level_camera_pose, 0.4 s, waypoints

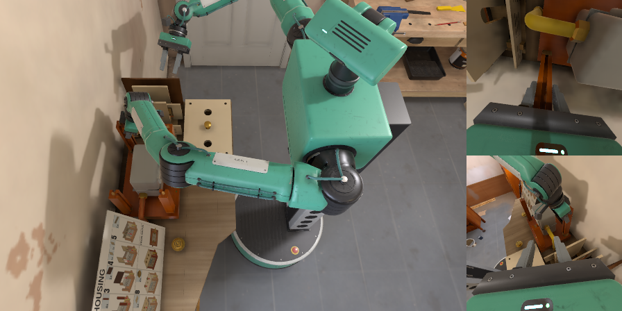R -201 918 810, -24 53 -81, -96 0 29, 41. L -363 1082 631, -38 93 -2, 3 0 -100, 32. Base. Camera 1283, 4 90 44, 100 -5 0
R450730453476553419404500529041 L409771408462593498503500400032 B500500500

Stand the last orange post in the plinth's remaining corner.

L410772408462593498503499400022
